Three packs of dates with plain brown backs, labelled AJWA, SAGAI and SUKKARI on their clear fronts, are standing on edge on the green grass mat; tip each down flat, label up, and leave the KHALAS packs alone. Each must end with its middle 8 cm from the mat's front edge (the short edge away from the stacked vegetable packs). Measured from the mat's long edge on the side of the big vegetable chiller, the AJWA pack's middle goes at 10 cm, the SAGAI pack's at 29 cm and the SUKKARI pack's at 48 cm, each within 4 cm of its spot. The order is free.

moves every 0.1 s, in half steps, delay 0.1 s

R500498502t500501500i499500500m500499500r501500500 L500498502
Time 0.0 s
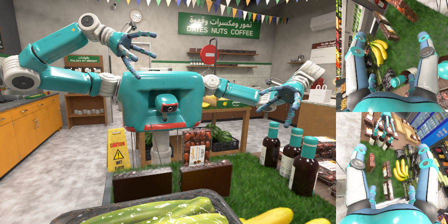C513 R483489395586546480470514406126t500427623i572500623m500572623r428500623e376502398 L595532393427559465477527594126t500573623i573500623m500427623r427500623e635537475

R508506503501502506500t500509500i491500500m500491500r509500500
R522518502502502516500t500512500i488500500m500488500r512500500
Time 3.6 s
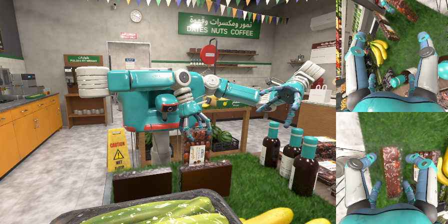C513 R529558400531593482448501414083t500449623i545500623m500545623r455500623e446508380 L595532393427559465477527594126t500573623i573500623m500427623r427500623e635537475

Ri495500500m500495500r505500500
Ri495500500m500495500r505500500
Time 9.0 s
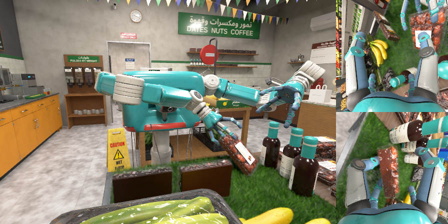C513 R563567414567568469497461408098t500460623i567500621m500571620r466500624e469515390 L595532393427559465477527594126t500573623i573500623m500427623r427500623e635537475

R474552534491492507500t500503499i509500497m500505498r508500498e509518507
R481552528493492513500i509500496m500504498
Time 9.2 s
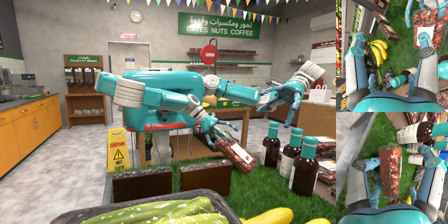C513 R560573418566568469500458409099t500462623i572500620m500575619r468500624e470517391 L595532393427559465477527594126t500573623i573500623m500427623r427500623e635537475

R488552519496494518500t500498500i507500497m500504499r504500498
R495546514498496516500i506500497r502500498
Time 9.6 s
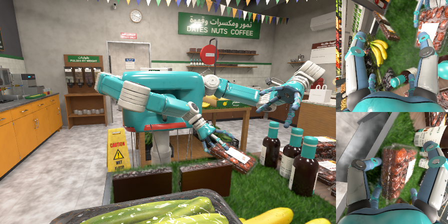C513 R558584421560574469509456411105t500461622i580500616m500579618r471500622e473521393 L595532393427559465477527594126t500573623i573500623m500427623r427500623e635537475

R491506513508498519500m500503499r495500501
R486498517510500519500i502500500r495500502
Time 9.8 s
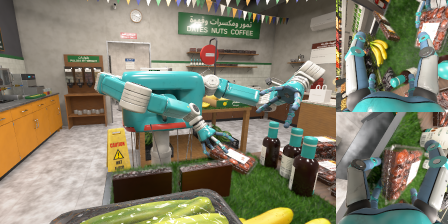C513 R557586422556577471511458410106t500461623i582500616m500580618r469500622e474522394 L595532393427559465477527594126t500573623i573500623m500427623r427500623e635537475

R484498518510500519500i502500499r498500501e506482503
R484496520509498515500t500501499i503500499m500502499r502500501e506482503
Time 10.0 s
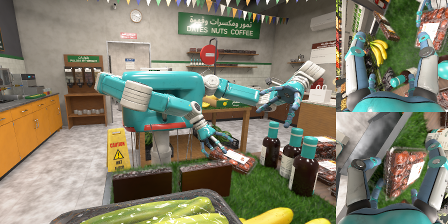C513 R556587423551582474514462408108t500461623i583500616m500582617r464500624e475520394 L595532393427559465477527594126t500573623i573500623m500427623r427500623e635537475

R484490518505498511500i503500499m500502499r507500499
R484480516503500508500r508500498
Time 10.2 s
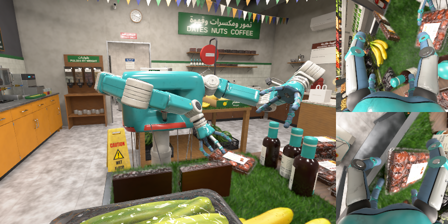C513 R553586426546586477517466407108t500462622i586500615m500583616r466500624e475518395 L595532394427559465477527594126t500573623i573500623m500427623r427500623e635537475

R487470513i500500501m500501500r503500499
R491474509502500502500m500500501r499500500
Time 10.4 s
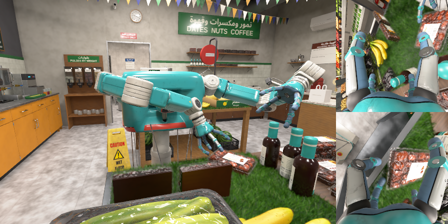C513 R552584427544587477517467407109t500462622i587500614m500584616r470500623e476517395 L595532394427559465477527594126t500573623i573500623m500427623r427500623e635537475

hold
Rm500501500
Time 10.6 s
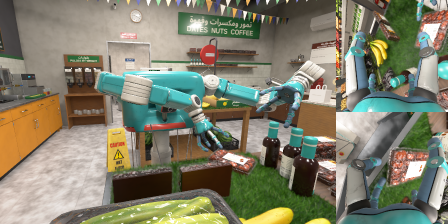C513 R551582428544587478517468407109t500462622i586500615m500584616r469500623e475515395 L595532394427559465477527594126t500573623i573500623m500427623r427500623e635537475

R500496500i501500500m500502499
Rt500485502i486500507m500487506r486500501
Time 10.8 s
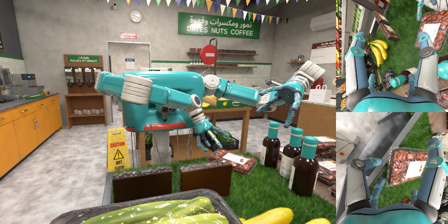C513 R551582428544587478517468407109t500462622i586500615m500584617r468500623e475515394 L595532393427559465477527594126t500573623i573500623m500427623r427500623e635537475

R491490493496492504500t500484502i475500508m500476507r478500500
R480482484489482507500i475500507m500476506
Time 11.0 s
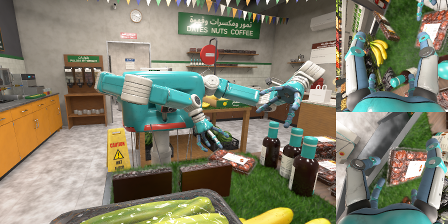C513 R551582428544587478518468407111t500455623i581500618m500580619r463500624e475515394 L595532394427559465477527594126t500573623i573500623m500427623r427500623e635537475

R473474471483466510500i482500503m500483503
R470468461476452516500t500497500i491500501m500491501e470440483
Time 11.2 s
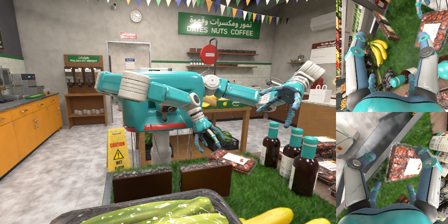C513 R549580425543587478527464411103t500447624i564500623m500563623r449500624e473513393 L595532394427559465477527594126t500573623i573500623m500427623r427500623e635537475

R469464451470444519500t500501500i496500502m500496502r505500500e465430484
R470462445468438521500t500497500i499500500m500499500r499500500e463432488
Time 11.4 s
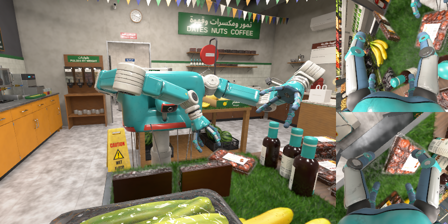C513 R546576420542588477546458422100t500445624i559500624m500558624r447500623e470507391 L595532393427559465477527594126t500573623i573500623m500427623r427500623e635537475

R472460437468436521500t500500499i497500499m500497499e459436490
R473458431469434523500i499500499m500499499
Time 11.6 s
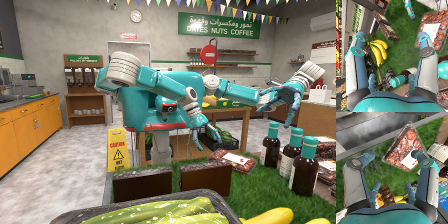C513 R542572414540588476565454440099t500445624i558500624m500558624r449500624e466499390 L595532394427559465477527594126t500573623i573500623m500427623r427500623e635537475

R473458427469434523500i497500499m500497499
R476458423469434523500t500504500i494500500m500494500r506500500
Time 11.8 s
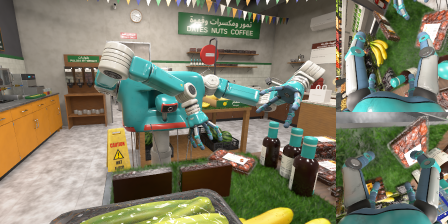C513 R539568406538589476581455462097t500445623i556500623m500556623r447500623e461492389 L595532393427559465477527594126t500573623i573500623m500427623r427500623e635537475

R476460423469434523500t500500501i499500500m500499500r499500500
R476460421469434523500i499500500
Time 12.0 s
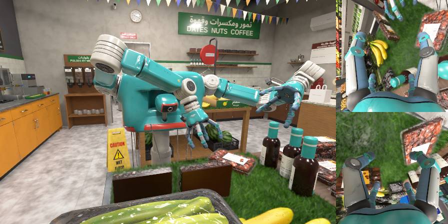C513 R536563395536590475592461495092t500447623i553500623m500553623r449500623e454486388 L595532393427559465477527594126t500573623i573500623m500427623r427500623e635537475

R478464421471434523500t500498500i501500500m500501500
R480466422471432523500
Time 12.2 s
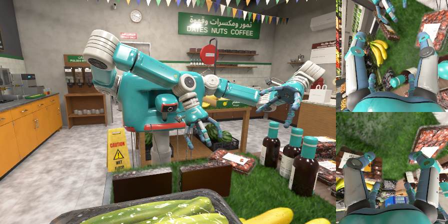C513 R534560389535590474593467514095t500446624i554500623m500554623r447500624e451485387 L595532393427559465477527594126t500573623i573500623m500427623r427500623e635537475

R482470424473432525500
R484476426473434525500e480498496
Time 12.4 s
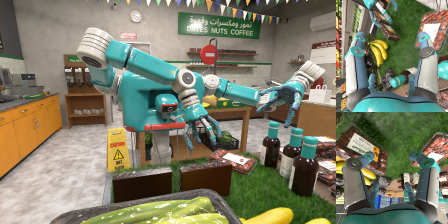C513 R532556380534590474589478540095t500446623i554500623m500554623r446500624e447484386 L595532393427559465477527594126t500573623i573500623m500427623r427500623e635537475

R487482432473436523500e486502497
R488486436476440522500e490508495
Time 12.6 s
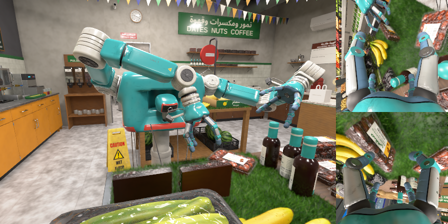C513 R531554372532591474579491561095t500445623i554500623m500554623r446500623e445484386 L595532393427559465477527594126t500573623i573500623m500427623r427500623e635537475

R489492447482452518500e493512493
R490496457489466513500e495514493
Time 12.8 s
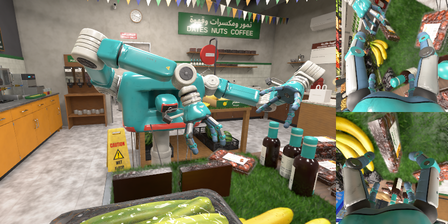C513 R530553365530591473564502576095t500445623i554500623m500554623r446500623e444484385 L595532394427559465477527594126t500573623i573500623m500427623r427500623e635537475

R495496475493480507500e496506498
R499496492
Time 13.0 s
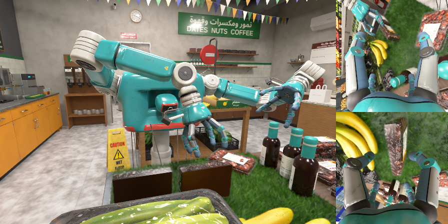C513 R529553361529592473556507583095t500445623i554500623m500554623r446500623e443486385 L595532393427559465477527594126t500573623i573500623m500427623r427500623e635537475

hold
hold
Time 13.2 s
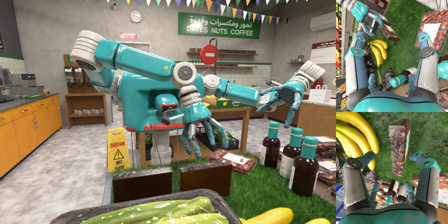C513 R529553360529592473554508584095t500445623i554500623m500554623r446500623e443486385 L595532393427559465477527594126t500573623i573500623m500427623r427500623e635537475

R500518502t500504500i498500500m500498500r502500500
R502540502500502500500t500507500i495500500m500495500r504500500
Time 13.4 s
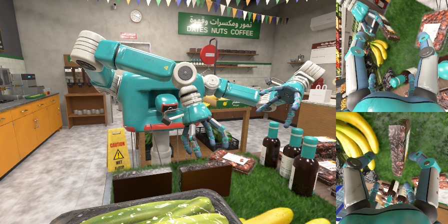C513 R529553360529592472554508584095t500446623i554500623m500554623r446500623e444486385 L595532393427559465477527594126t500573623i573500623m500427623r427500623e635537475

R502562502t500506500
R500570502i495500500m500495500r504500500
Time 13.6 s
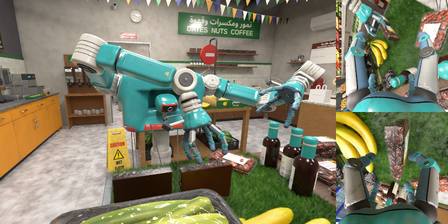C513 R529559361529592472555508583088t500450623i551500623m500551623r448500623e444488384 L595532393427559465477527594126t500573623i573500623m500427623r427500623e635537475

R500558502i495500500m500495500r504500500
R500538502i495500500m500495500r504500500
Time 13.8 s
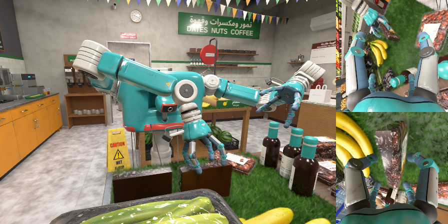C513 R529568361529592472555508583083t500452623i548500623m500548623r450500623e446494383 L595532393427559465477527594126t500573623i573500623m500427623r427500623e635537475

R500516502t500501500i495500500m500495500r504500500
Rt500502500i495500500m500495500r504500500
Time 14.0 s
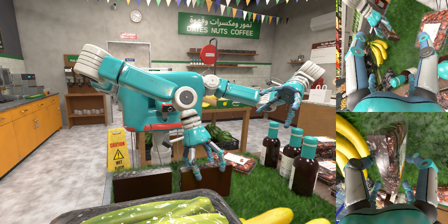C513 R529571361529592472555508583081t500452623i546500623m500546623r452500623e446495382 L595532393427559465477527594126t500573623i573500623m500427623r427500623e635537475

Rt500504500i495500500m500495500r505500500
Rt500505500i495500500m500495500r505500500
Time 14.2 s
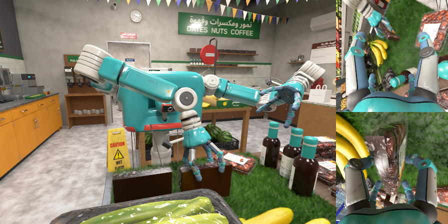C513 R529571361529592472555508583077t500453623i543500623m500543623r454500623e446496382 L595532393427559465477527594126t500573623i573500623m500427623r427500623e635537475

Rt500505500i495500500m500495500r505500500
Rt500505500i495500500m500495500r505500500
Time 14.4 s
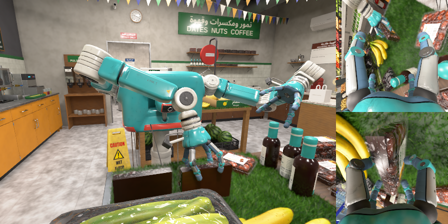C513 R529571360529592472555508583072t500456623i541500623m500541623r457500623e446496382 L595532393427559465477527594126t500573623i573500623m500427623r427500623e635537475

Rt500499500i495500500m500495500r505500500
Ri495500500m500495500r505500500
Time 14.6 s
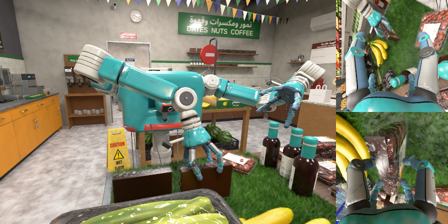C513 R529571360529592472555508583067t500458623i538500623m500538623r460500623e446496382 L595532393427559465477527594126t500573623i573500623m500427623r427500623e635537475

Rt500498500i495500500m500495500r505500500
Ri495500500m500495500r506500500
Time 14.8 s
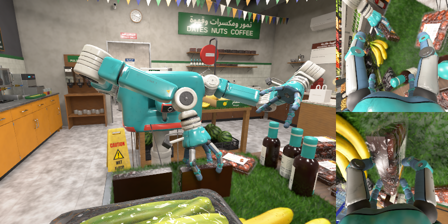C513 R529571360529592472555508583066t500456623i535500623m500535623r462500624e446496382 L595532393427559465477527594126t500573623i573500623m500427623r427500623e635537475

Ri495500500m500495500r501500500
Ri495500500m500495500
Rt500503500i496500499m500496499r505500499
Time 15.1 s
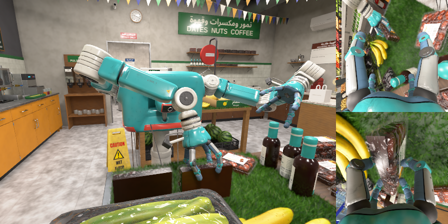C513 R529570360529592472555508583063t500456623i532500623m500532623r463500624e446496382 L595532393427559465477527594126t500573623i573500623m500427623r427500623e635537475

Rt500510499i488500496m500488496r515500496
Rt500516497i481500492m500481492r524500492
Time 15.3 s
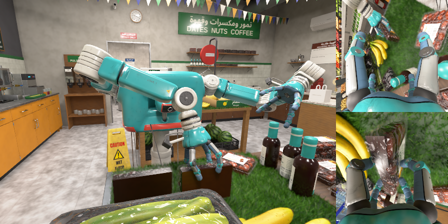C513 R529570360529592472555508583061t500457623i531500623m500531623r463500624e446496382 L595532393427559465477527594126t500573623i573500623m500427623r427500623e635537475

Rt500515497i479500492m500479492r525500492
Ri480500492m500479492r524500492
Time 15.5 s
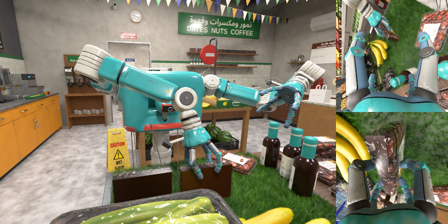C513 R529571361529592473555507583053t500463622i529500622m500529622r466500623e446496382 L595532394427559465477527594126t500573623i573500623m500427623r427500623e635537475

Rt500508499
hold
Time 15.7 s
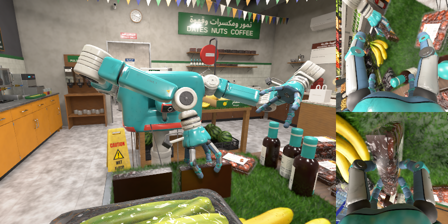C513 R529570361529592473555507583050t500465622i527500622m500528622r467500622e446496382 L595532394427559465477527594126t500573623i573500623m500427623r427500623e635537475

hold
Rt500508498i483501493m499481492r523501492
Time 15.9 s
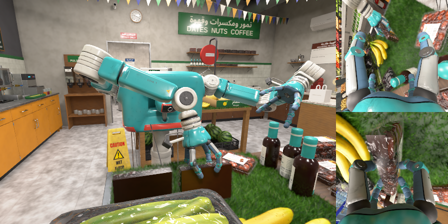C513 R529570361529592473555507583050t500464622i526500622m500527622r467500622e446496382 L595532393427559465477527594126t500573623i573500623m500427623r427500623e635537475

hold
R503492508i484501493m499482492r522501492
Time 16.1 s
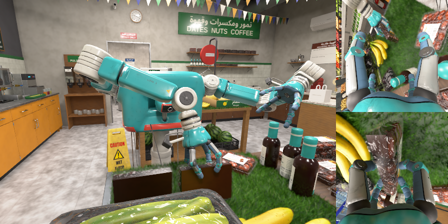C513 R529570360529592473555508583049t500465622i526500622m500527622r467500622e446496382 L595532393427559465477527594126t500573623i573500623m500427623r427500623e635537475

R508480519i484501493m499482492r522501493e507480507
R511466529502506496500i486501494m499483493r520501493
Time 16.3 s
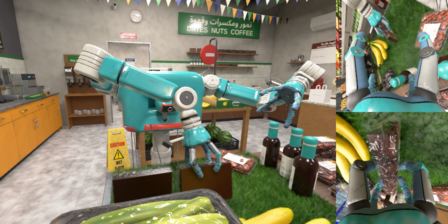C513 R529570362529592473555507583048t500465622i524500621m500526622r469500622e446495382 L595532393427559465477527594126t500573623i573500623m500427623r427500623e635537475

R506458539507518491500i487502495m498483493r519502493
R497458546516536484500i487502495m498484493r519502493
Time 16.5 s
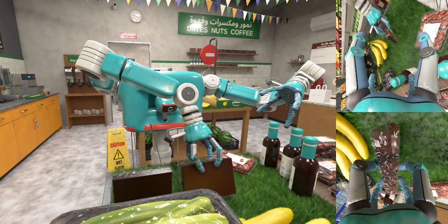C513 R530567365529592473558505581047t500465622i524500621m500526622r469500622e447493383 L595532393427559465477527594126t500573623i573500623m500427623r427500623e635537475

R491460547525552474500i487502495m498484493r519502493
R487470549533564469500i487502495m498484493r519502493
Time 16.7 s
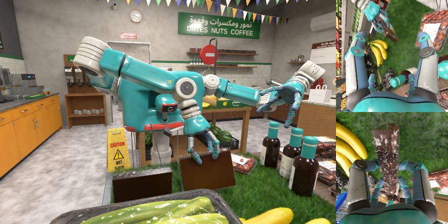C513 R530563370532591475570495571047t500465622i524500621m500526622r469500622e446490384 L595532393427559465477527594126t500573623i573500623m500427623r427500623e635537475

R483480550542570466500i488502495m498483493r519502493e456496493
R479490552548572465500i488502495m498483493r519502493e449506491
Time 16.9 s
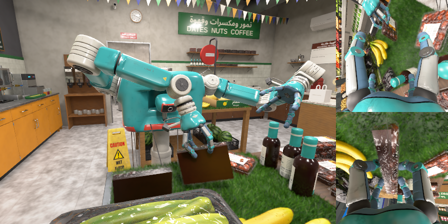C513 R529561375537590479583478551047t500465622i524500621m500526622r469500622e442489383 L595532393427559465477527594126t500573623i573500623m500427623r427500623e635537475

R477498552554570465500i488502495m498483493r519502493e443520488
R477510550560564466500i488503495m497484493r519503493e437538485
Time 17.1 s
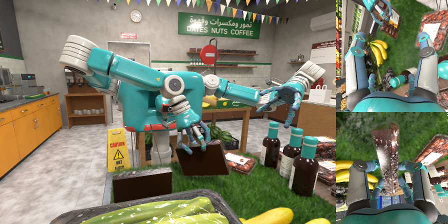C513 R527561381544588484589459522047t500465622i524500621m500526622r469500622e436489382 L595532393427559465477527594126t500573623i573500623m500427623r427500623e635537475

R477522548564556466500i488503495m497484493r519503493e433556485
R477532544562544466500i488503495m497484493r519503493e431572487
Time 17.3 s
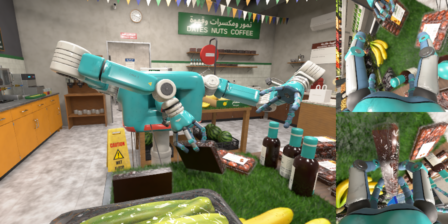C513 R525563386553585493584447491047t500465622i524500621m500526622r469500622e430493381 L595532393427559465477527594126t500573623i573500623m500427623r427500623e635537475

R476540540553526469500i488503496m497483493r519503493e434576493
R480542536539508474500i488503496m497483493r519503493
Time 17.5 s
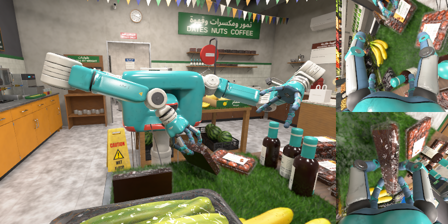C513 R522567391562578503574442467047t500465622i524500621m500526622r469500622e423501379 L595532393427559465477527594126t500573623i573500623m500427623r427500623e635537475

R485542531524498478500i488503495m497484493r519503493
R490526521512494485500i488503495m497483492r519503493
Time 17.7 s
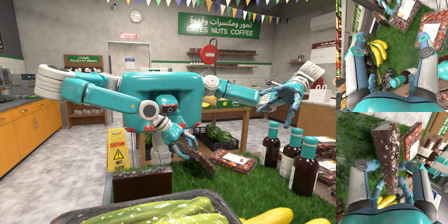C513 R521572394569571512569440459047t500465622i524500621m500526622r469500622e417509379 L595532393427559465477527594126t500573623i573500623m500427623r427500623e635537475

R493516511i488503495m497483492r519503493
Ri488503496m497483493r519503493
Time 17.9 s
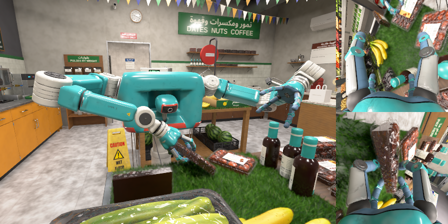C513 R520574396572567516566439457047t500466622i524500621m500526622r469500622e414513379 L595532393427559465477527594126t500573623i573500623m500427623r427500623e635537475

Ri489503496m496483493r519503493
Ri489503496m496483493r519503493
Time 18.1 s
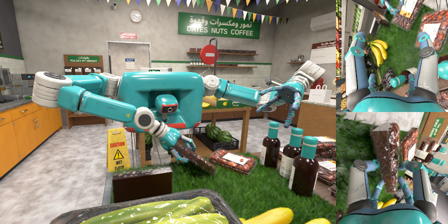C513 R520574396572567516566439457047t500466622i524500621m500525622r469500623e414514379 L595532393427559465477527594126t500573623i573500623m500427623r427500623e635537475

Rt500502502i505500500m500506500r494500500
Rt500504502i508500502m500508502r493500500
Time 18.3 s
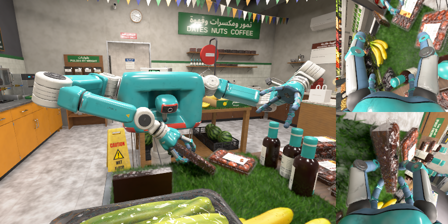C513 R520575396572567516566439457047t500466622i524500621m500525622r469500623e414514379 L595532393427559465477527594126t500573623i573500623m500427623r427500623e635537475

Rt500504502i508500502m500509502
Rt500505502i509500502m500509502r493500500 L500496502
